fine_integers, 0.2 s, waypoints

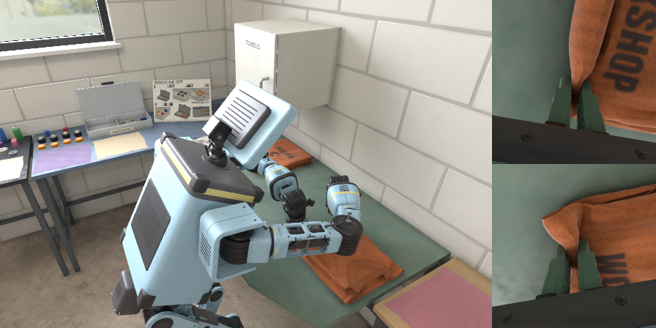R 611 -125 21, 12 -6 -99, -1 -100 5, 10. L 420 -118 21, 20 -6 -98, -1 -100 6, 8. Base. Camera -210 -838 950, 40 75 -52, 88 -48 -1
61088,-12509,2087,30808,-57,1837,988,42026,-11761,2081,30684,-20,3106,836,0,0,0

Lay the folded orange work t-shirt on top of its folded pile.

61083,-12525,1487,30855,-52,1837,497,42128,-11651,1564,30769,-33,3068,488,-10,-12,0
